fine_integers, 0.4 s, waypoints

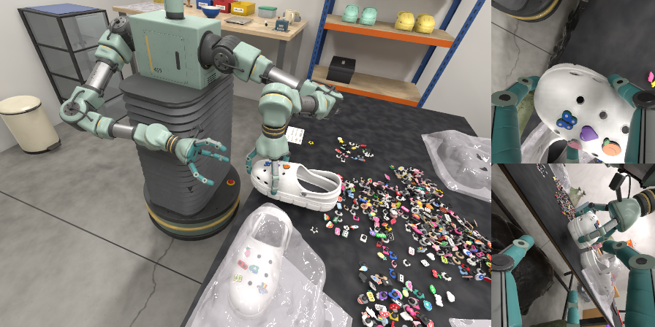R 298 311 70, -4 99 -14, 86 11 50, 121, tips 0 -74 147, 50 29 147, -63 37 147. L 301 482 87, 0 7 -100, -86 51 3, 114, tips 0 66 147, 53 -31 147, -58 -35 147. Camera 847 579 583, -73 -24 -64, -36 93 7
29813,31102,7026,-9445,-17223,-14613,12080,0,-7389,14697,5049,2922,14675,-6317,3654,14660,30101,48163,8720,-15355,26984,901,11393,0,6628,14696,5289,-3087,14723,-5767,-3484,14739

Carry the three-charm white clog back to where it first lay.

29754,31129,6953,-9480,-17128,-14703,12102,0,-7359,14700,5065,2920,14668,-6327,3649,14663,30864,51340,10120,-13547,27912,854,9895,0,3261,14488,1195,-781,13923,-1560,-590,14140
